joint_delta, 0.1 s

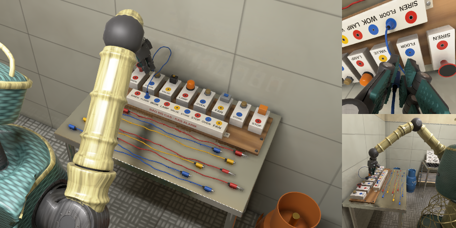R joints 132 -9 24 80 -37 -49 78, 880 41 1038, 25 -19 -95, 53 85 -3, 12. Torso joints 649. Base. Camera -319 -665 2198, 62 30 -72, 47 -88 4

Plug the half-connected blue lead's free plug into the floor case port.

R454475481474490541538488 T501 B500500500
